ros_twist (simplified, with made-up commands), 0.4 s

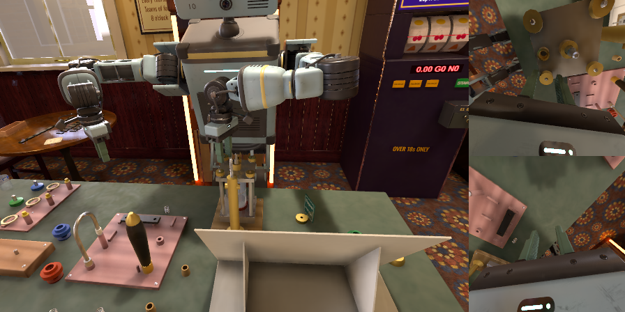R 346 -418 961, 0 0 -100, -65 -76 0, 34. L 344 2 968, 0 0 -100, 91 -42 0, 34. Base. Camera 1042 137 1346, -87 -13 -47, -12 99 -5

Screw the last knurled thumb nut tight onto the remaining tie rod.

right_twist: {linear: {x: 0.000, y: 0.000, z: 0.000}, angular: {x: 0.00, y: 0.00, z: 0.00}}
right_gripper: {position: 0.034}
left_twist: {linear: {x: 0.000, y: 0.000, z: 0.000}, angular: {x: 0.00, y: 0.00, z: 2.02}}
left_gripper: {position: 0.034}
cmd_vel: {linear: {x: 0.000, y: 0.000}, angular: {z: 0.000}}
